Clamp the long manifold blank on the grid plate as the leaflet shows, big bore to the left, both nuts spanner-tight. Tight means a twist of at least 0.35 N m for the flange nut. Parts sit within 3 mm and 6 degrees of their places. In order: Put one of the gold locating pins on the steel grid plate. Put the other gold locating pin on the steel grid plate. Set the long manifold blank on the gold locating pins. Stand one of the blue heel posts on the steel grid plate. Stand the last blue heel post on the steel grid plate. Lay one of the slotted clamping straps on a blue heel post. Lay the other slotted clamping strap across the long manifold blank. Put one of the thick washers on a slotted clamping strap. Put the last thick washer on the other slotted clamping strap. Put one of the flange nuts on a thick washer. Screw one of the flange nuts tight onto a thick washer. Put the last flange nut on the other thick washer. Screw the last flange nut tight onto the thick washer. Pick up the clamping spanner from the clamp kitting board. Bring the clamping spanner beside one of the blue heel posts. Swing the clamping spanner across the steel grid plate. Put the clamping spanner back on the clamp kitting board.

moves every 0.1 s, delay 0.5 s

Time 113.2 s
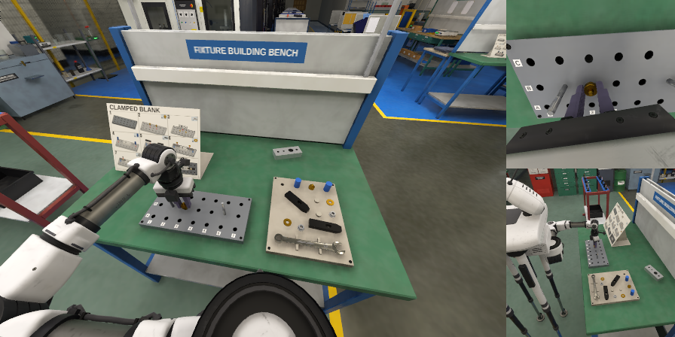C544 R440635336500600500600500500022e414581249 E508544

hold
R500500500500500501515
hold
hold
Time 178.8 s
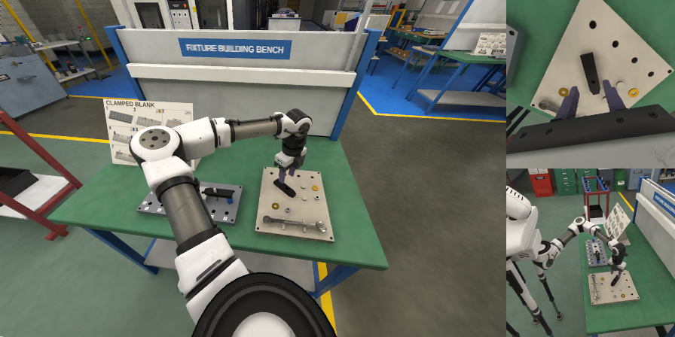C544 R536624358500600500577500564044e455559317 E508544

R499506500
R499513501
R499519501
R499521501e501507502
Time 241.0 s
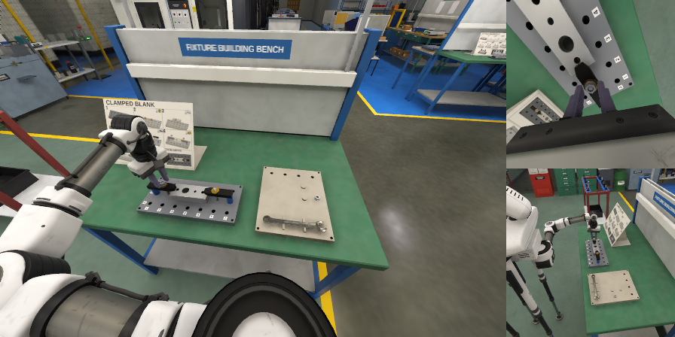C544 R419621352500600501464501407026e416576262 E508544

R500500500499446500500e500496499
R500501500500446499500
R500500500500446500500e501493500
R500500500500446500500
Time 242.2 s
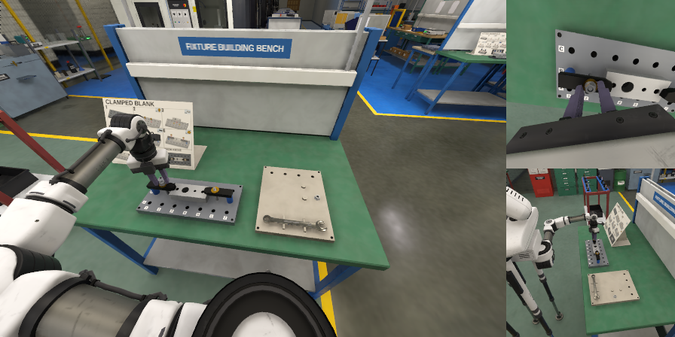C544 R419621352500600501594499534026e416572262 E508544

R500500500
hold
R500500500500501500474
R500500500
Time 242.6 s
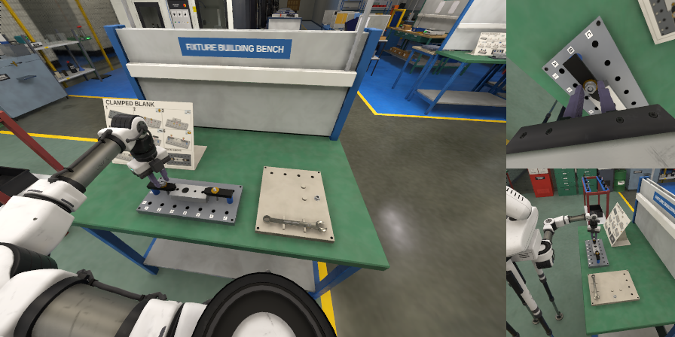C544 R419621352500600501545499589026e416569261 E508544

R500500500500500500500
hold
hold
hold
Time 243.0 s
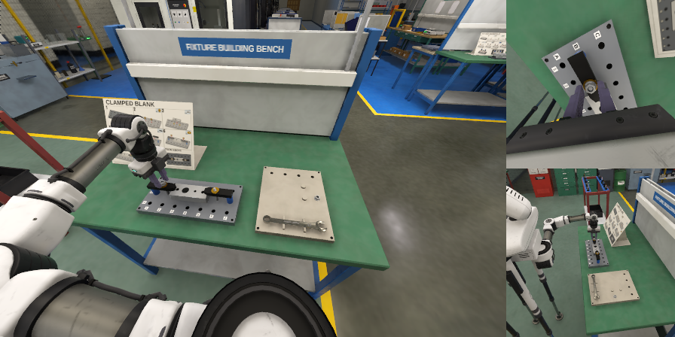C544 R419621352500600501535500594026e416569261 E508544

R500500500500511500500
R500500500500531500500e500500501
R500500500500547500500
R500500500500552500500e500502500
R500500500500553500500
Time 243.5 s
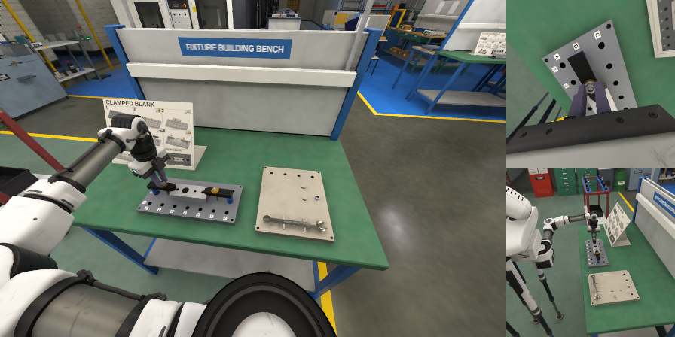C544 R419621352500600501535500594016e416569261 E508544

R500500500501553500500
R500500500501553500500e499504500
R500500500500553500500
R500500500500553500500e500501502
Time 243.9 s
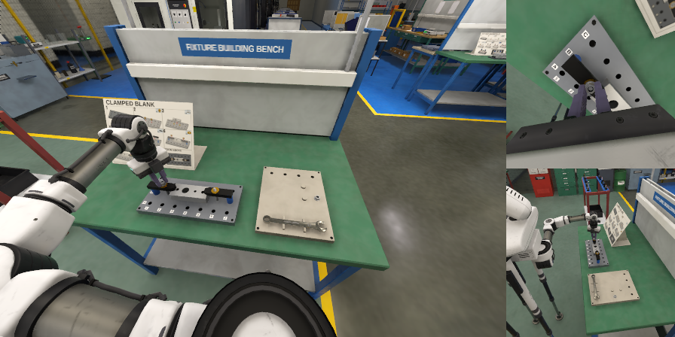C544 R419621352500600500567500574016e416570261 E508544

R500500500500553500500
R500500500500553500500e500502501
R500500500500553500500
R500500500500553500500e500502501
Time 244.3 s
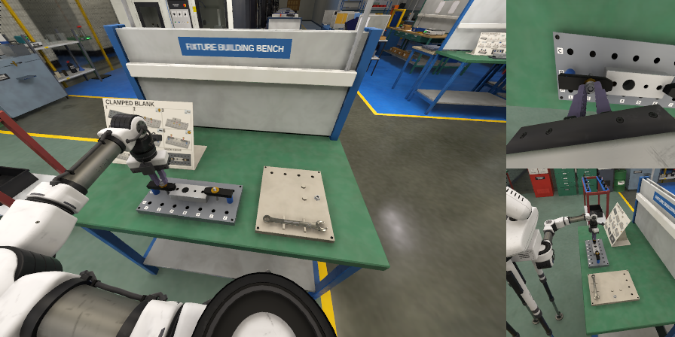C544 R419621352500600501600500509016e416572261 E508544

R500500500501553500500
R500500500501553500500e500501501
R500500500500553500500
R500500500500553500500
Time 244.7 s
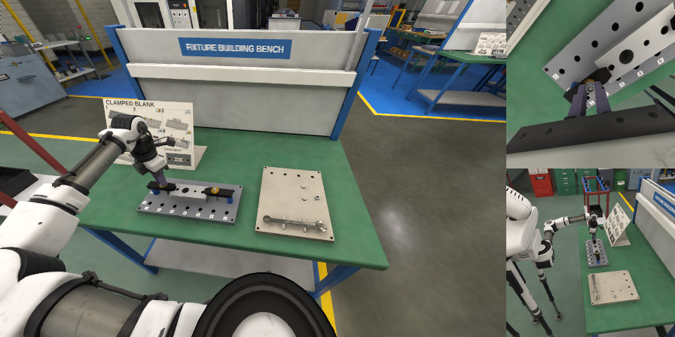C544 R419621352500600500579500439016e416573262 E508544

R500500500500553500500e500501501
R500500500500553500500
R500500500501552500500
R500500500501552500500e499502499
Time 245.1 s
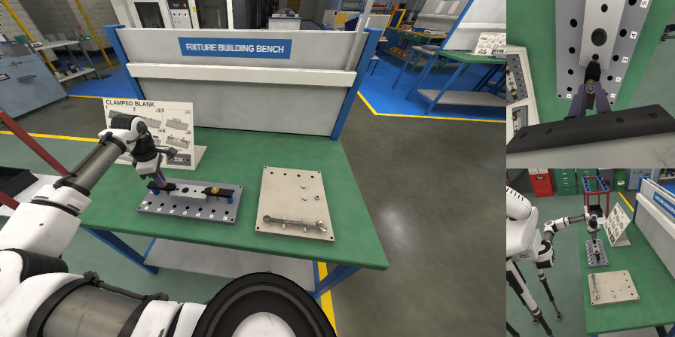C544 R419621352500600501516501401016e416574262 E508544

R500500500500553500500
R500500500500542500500
R500500500500522500500
R500500500500507500500
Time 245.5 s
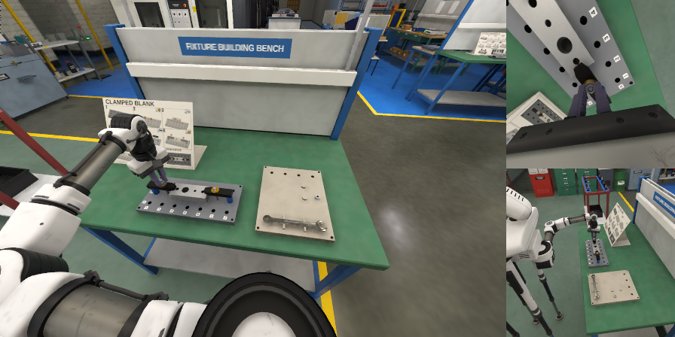C544 R419621352500600500444500417016e416575262 E508544

hold
hold
R500500500500501500511
hold
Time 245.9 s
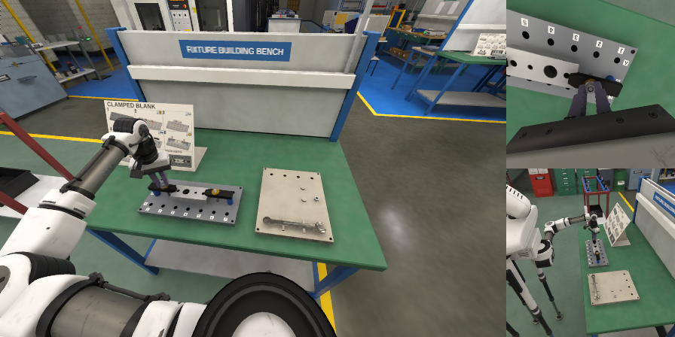C544 R419623352500600501404500471016e416579262 E508544

hold
hold
hold
hold
R500496500
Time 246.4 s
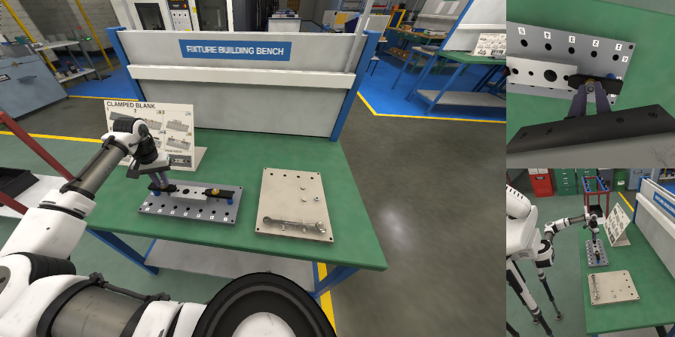C544 R419623352500600501403500477016e416579262 E508544

R500490500
R508485500500497500506
R522484500500493500500
R538488499500488500500e501493503
R549494498500485500500e501494503
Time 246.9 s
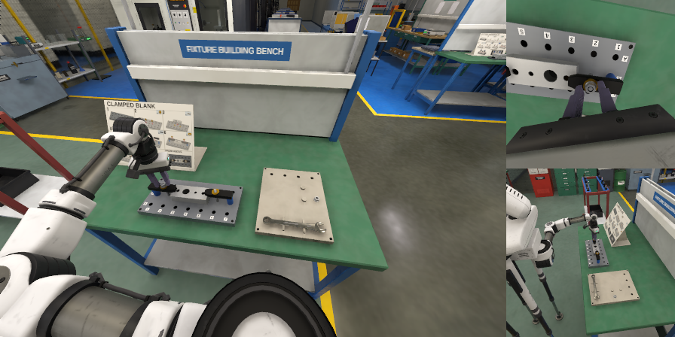C544 R419623352500600501403500477027e416579262 E508544

R555499497500483500500e502496508
R557500498500484500500e503499513
R557500498500484500500e504498516
R557500499499484500500e505496519
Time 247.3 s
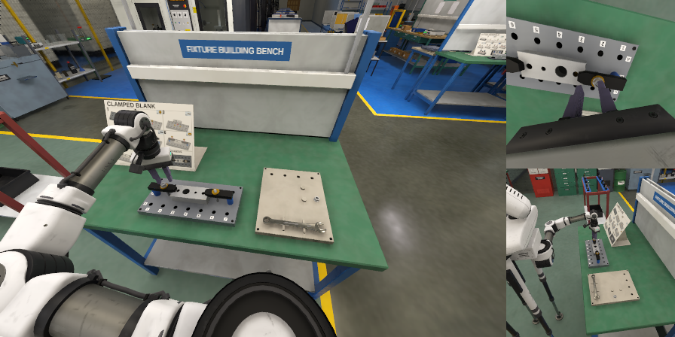C544 R425617352500600501404500471027e416577263 E508544

R557500499499484500500e507494523
R557500499500485499500e509495526
R557500499500484499500e510495527
R556499498500484500500e512493529
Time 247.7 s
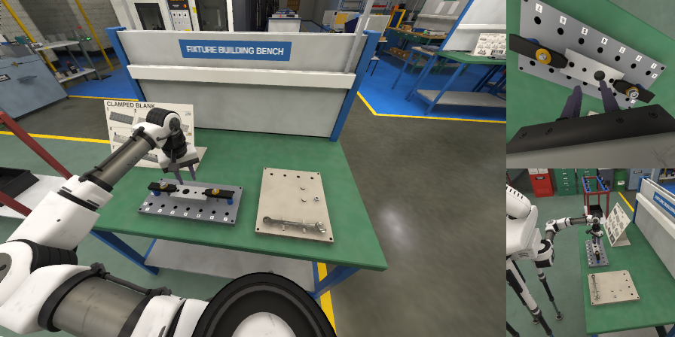C544 R447617351499600501413500450033e417575266 E508544

R556500498500484500500e515490531
R557500499500484499500
R557500499500484499500
R556499499500484499500e523490535
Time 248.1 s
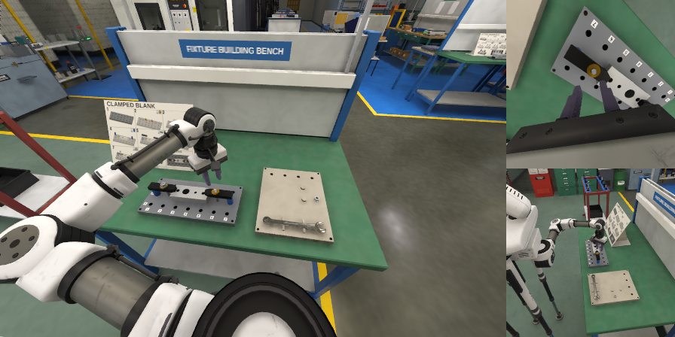C544 R470617350499600501426500432033e419573275 E508544

R556500499500484500500
R556500499500484500500
R557500499500485499500e533492536
R557500499500484499500e535490534
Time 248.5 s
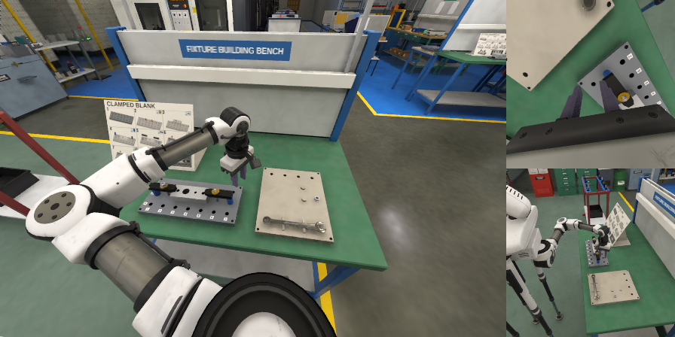C544 R494617349500600500444500417033e425569287 E508544

R557500499500484500500e538490533
R557500498500484500500e542492532
R557500498501484500500e543492529
R556499498501484500500e545492526
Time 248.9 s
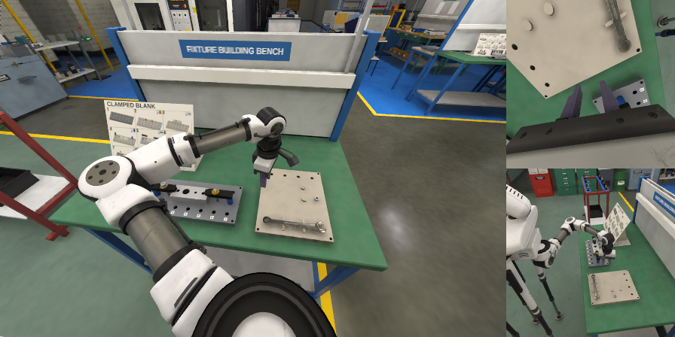C544 R517617349499600500464500407033e436566303 E508544

R554502499500485499500e545495523
R550508499500485499500e543500520
R538517499500488500500e533504515
R523526498e520509510
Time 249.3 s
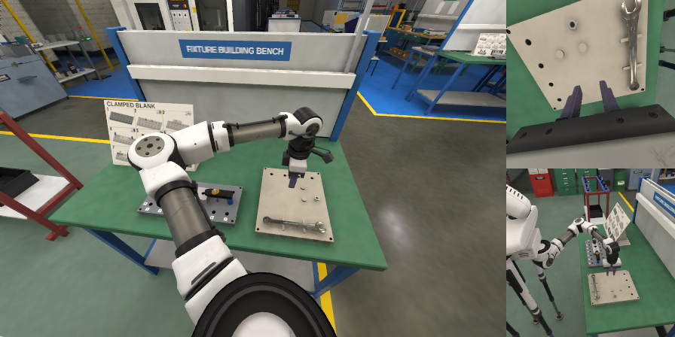C544 R541617348500600500486500401033e453562316 E508544

R511528499
R504524500
R501516500
hold
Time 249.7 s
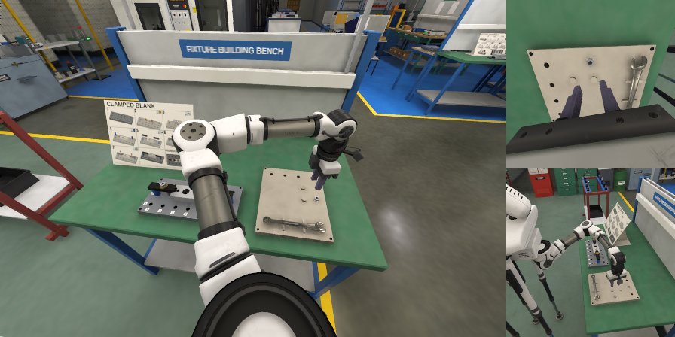C544 R562619347500600500507500400033e471560326 E508544

hold
hold
hold
R500506500
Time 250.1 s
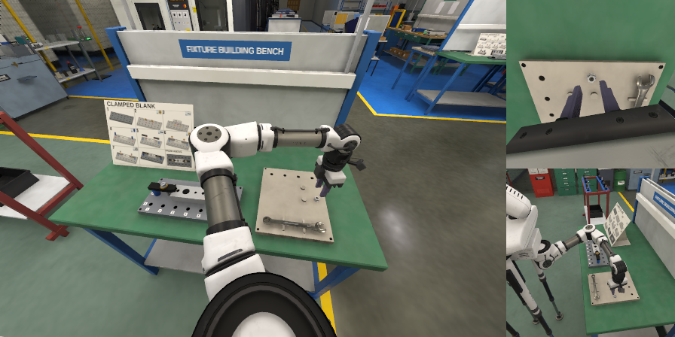C544 R566629346500600500510500401033e477564329 E508544

R500513499501499499500
R500520498
R499521499
R499517500
R500512500e502503501
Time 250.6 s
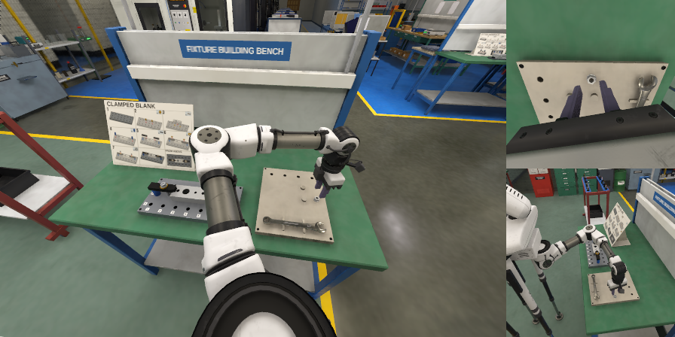C544 R566630346500600500510500400033e477565330 E508544

R500506500
hold
hold
R500500500500500500467
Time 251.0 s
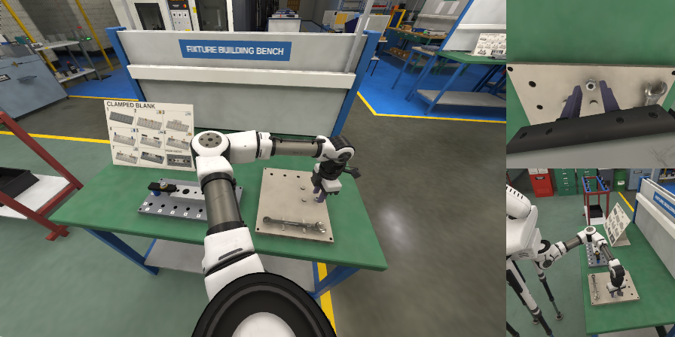C544 R566638346501600501511501401033e477569330 E508544

hold
hold
hold
hold
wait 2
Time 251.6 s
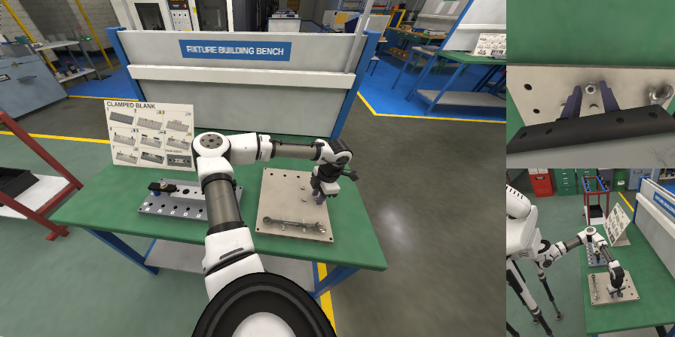C544 R566640346501600501511501401033e477570330 E508544

hold
R500493500
R500484500500498500500
R500471500500488500500
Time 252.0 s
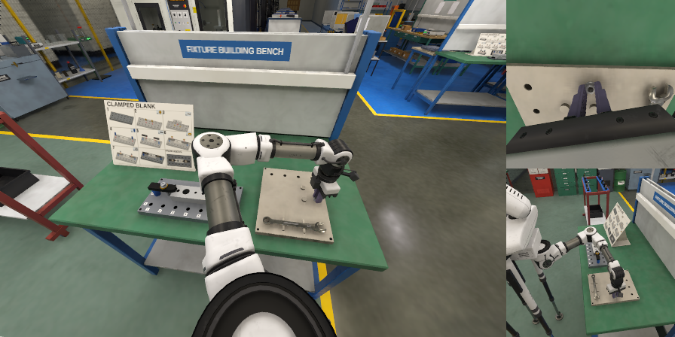C544 R566640346501600501511501401016e477570330 E508544

R499461500500477500500e499476495
R493456500500464500500e494472492
R484457500499456500500e487471488
R470469500499453500500e474474482
R457481500499452500500e464477476
R447492499499453500500e456491474
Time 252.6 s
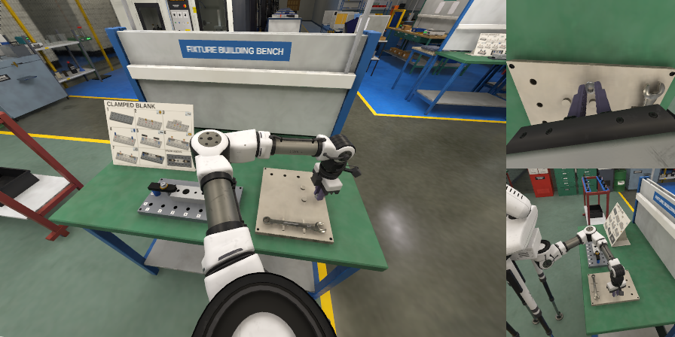C544 R566634346501600501517501401016e477567330 E508544

R442497499499454500500e451506473
R441500499500454500500
R441500499500454501500
R441500499500454501500
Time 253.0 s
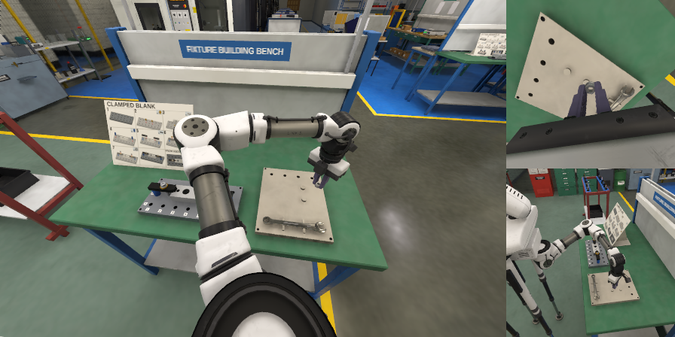C544 R560617346500600501568501426016e471555325 E508544

R441500499499454500500e464489457
R441500498499454500500e465502459
R442500498500455500500e467509460
R442501498500455501500
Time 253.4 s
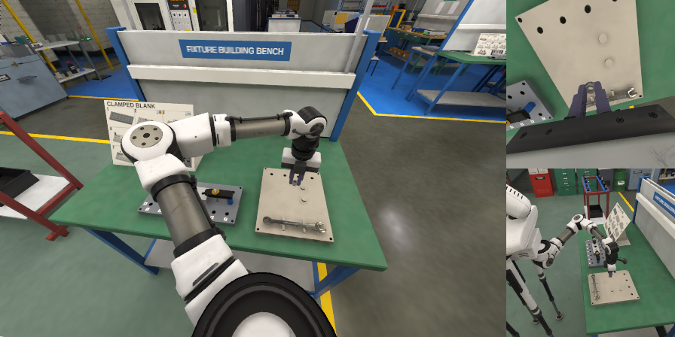C544 R537615346501600501599499484016e452554313 E508544

R441501499500454501500
R441500498500454501500
R443500498500455500500e487490460
R449501499500457500500e489497467
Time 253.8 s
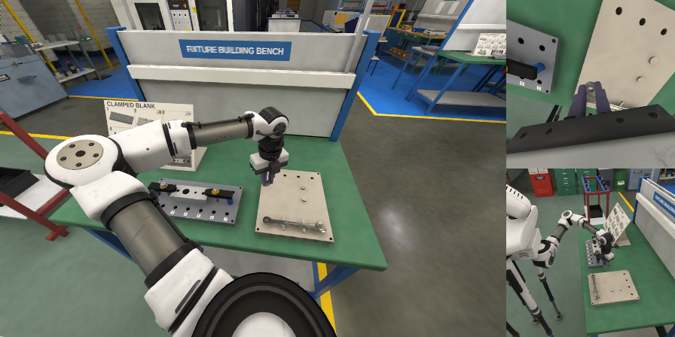C544 R513615346500600500588500548016e436552297 E508544

R457503499500461500500e489511477
R471507500500475501500e490516486
R482510500500490501500e495510493
R492507500
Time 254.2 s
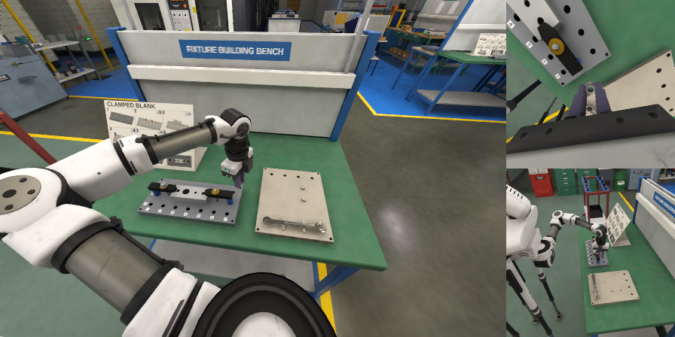C544 R488616345500600501541500591016e426554280 E508544

hold
hold
R501500500
hold
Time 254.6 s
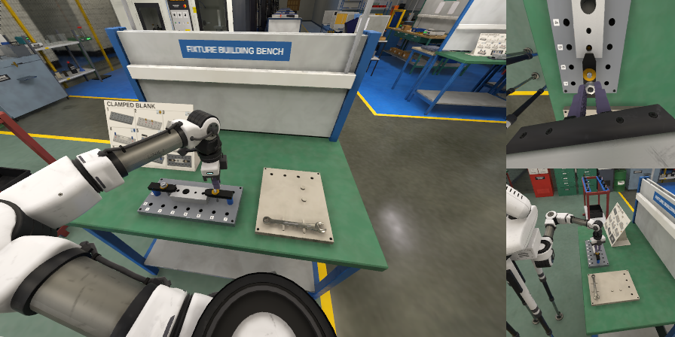C544 R471617345500600500490500599016e421556269 E508544

R501502499
R501504499500500499500
R500506500
R500505500
R500505500
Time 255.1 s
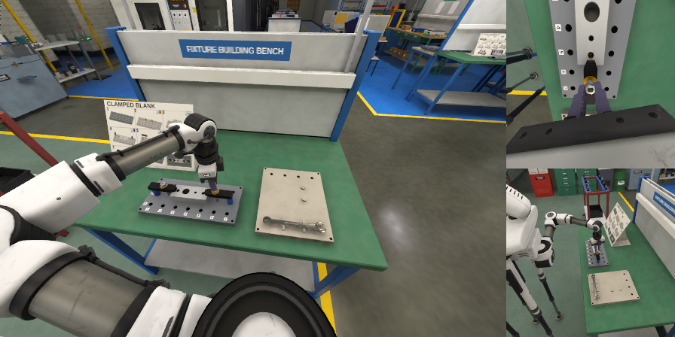C544 R469618345499600500489499599016e420557268 E508544

R500505500
R500504500
R500503500
R500503500
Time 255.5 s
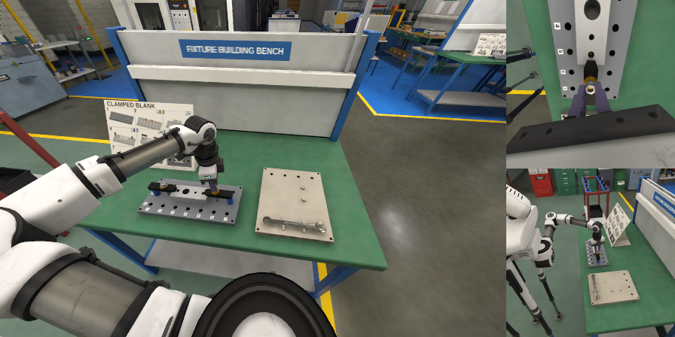C544 R469620345500600500489500599016e420558268 E508544

hold
hold
R501501500500522500500
R501501500500545500500e498510502
R501501500500556500500
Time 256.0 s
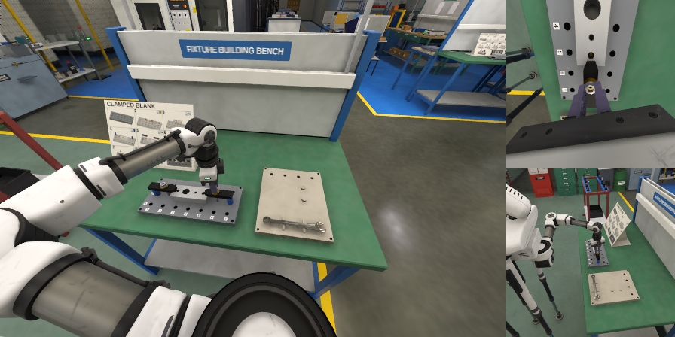C544 R469622345500600501489499599016e420558268 E508544

R501501500500557500500e498512502
R501501500500557499500
R501501500500557499500e499510502
R501501500500557500500
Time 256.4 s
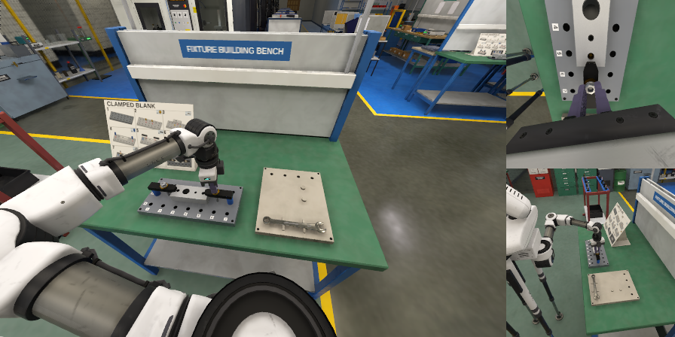C544 R468622345500600500498500600016e420560268 E508544

R501501500500557500500
R501501500500557500500e499512502
R501501500500557500500
R501501500500557500500e499509501
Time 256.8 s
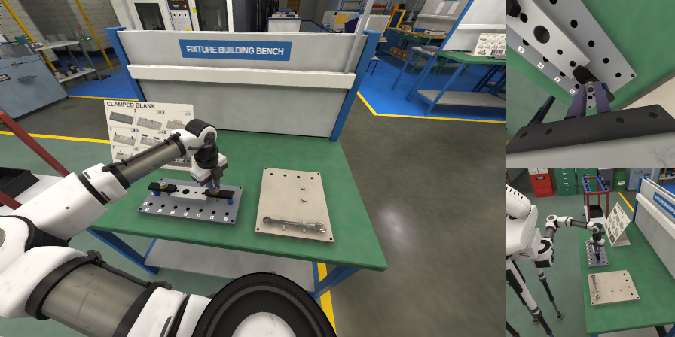C544 R468622345500600501570500571016e419565269 E508544

R501501500500557500500
R501501500500557500500e500507502
R501501500500557500500
R501501500500557500500
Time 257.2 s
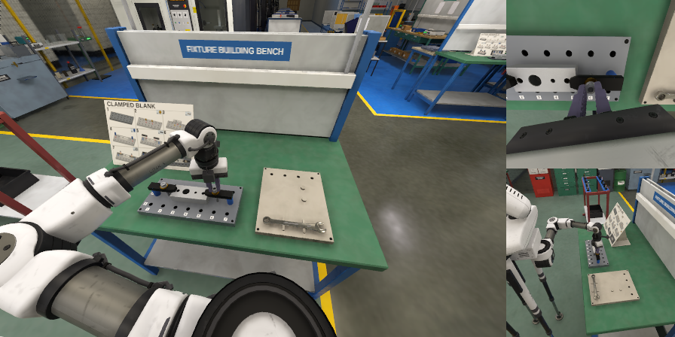C544 R469622345500600501600500500016e418569269 E508544

R501501500500557500500e500509502
R501501500500557500500
R501501500500557500500e500506501
R501501500500557500500
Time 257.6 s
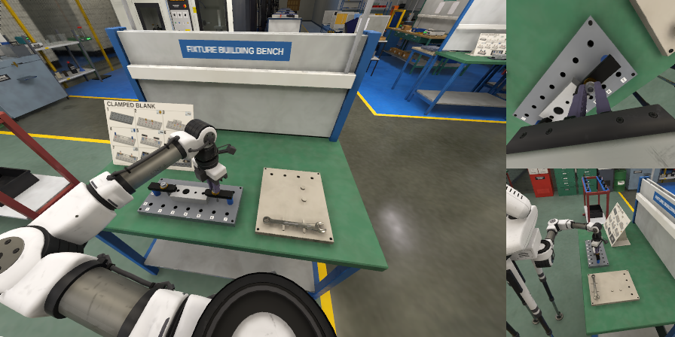C544 R469622345500600501569501428016e418573270 E508544

R501501500500557500500e500506501
R501501500500557500500
R501501500500557500500e500505501
R501501500500557500500e500494499
